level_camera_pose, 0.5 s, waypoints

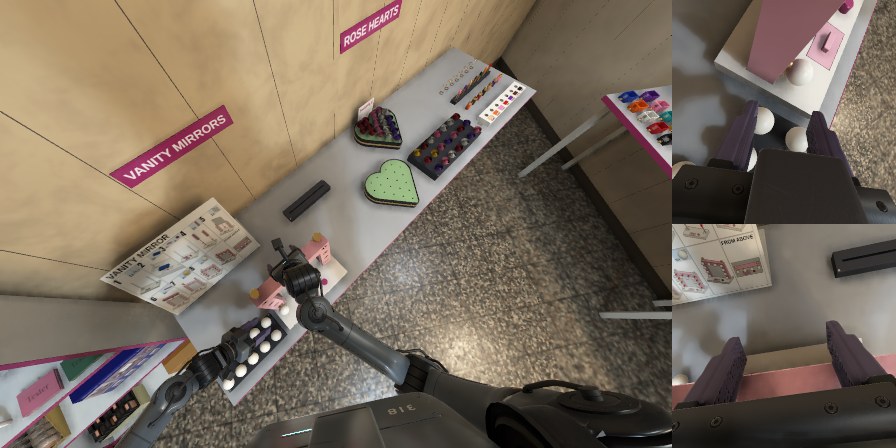R -173 709 167, -44 78 44, 71 0 70, 80. L -266 866 -40, 45 75 49, 86 -20 -47, 51. Base. Head -10 68. Camera 988, 0 93 37, 100 0 0
R457677292456578544571500570080 L433717240545575549586480453051 B500500500 E500500

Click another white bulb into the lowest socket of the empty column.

R458678291457579544571500570080 L423721235571568517530493405051 E501500
